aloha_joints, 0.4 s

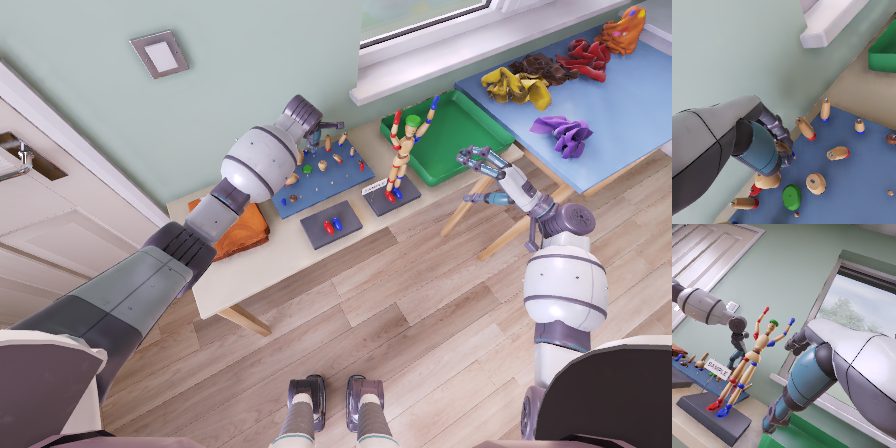R joints 9 21 21 89 116 -69 -88, 593 -353 901, 56 66 -50, 33 38 87, 119, tips 21 -14 152, 30 130 154, 6 130 154. L joints 48 15 -40 76 8 -68 43, 817 84 790, 0 0 -100, -99 -12 0, 4, tips 22 -47 152, 34 -72 155, 8 -70 153. Torso joints 545. Base. Camera 124 0 1505, 47 0 -88, 1 -100 0
[0.837, 0.268, -0.705, 1.327, 0.147, -1.193, 0.759, 0.03, 0.022, -0.047, 0.152, 0.034, -0.072, 0.155, 0.008, -0.070, 0.153, 0.165, 0.364, 0.369, 1.557, 2.031, -1.211, -1.533, 1.00, 0.021, -0.014, 0.152, 0.030, 0.130, 0.154, 0.006, 0.130, 0.154, 0.545, 0.000, 0.000, 0.000]

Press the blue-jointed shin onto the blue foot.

[0.775, 0.314, -0.706, 1.550, 0.138, -1.333, 0.792, 0.00, 0.022, -0.057, 0.148, 0.032, -0.063, 0.152, 0.009, -0.066, 0.152, 0.165, 0.364, 0.369, 1.557, 2.031, -1.211, -1.533, 1.00, 0.021, -0.014, 0.152, 0.030, 0.130, 0.154, 0.006, 0.130, 0.155, 0.545, 0.000, 0.000, 0.000]
